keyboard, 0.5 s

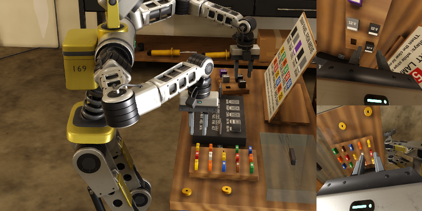R 115 765 1328, 0 100 0, -99 0 11, 26. L 339 838 1905, -1 100 0, 100 0 8, 43. Base. Camera 913, 0 46 89, 100 0 0

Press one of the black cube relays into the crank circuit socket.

L> f29 s1
